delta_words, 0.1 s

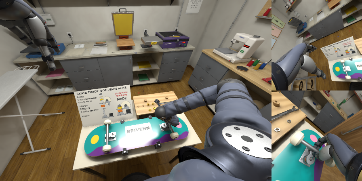R 240 660 338, 0 100 0, 98 0 22, 9, tips 15 33 124, 23 58 125, 7 57 125, -10 43 56, -22 42 51. L -236 125 267, 0 100 0, 46 0 -89, 96, tips 15 12 123, 21 -106 124, 4 -106 125, -13 -107 122, -28 -104 102. Base. Camera 1628, 0 70 72, 100 0 0

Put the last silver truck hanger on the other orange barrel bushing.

R down 5 near 1 tipaway 0 close 9t500517494i499494498m499489494r500500500l500500500 L near 1 B500500500
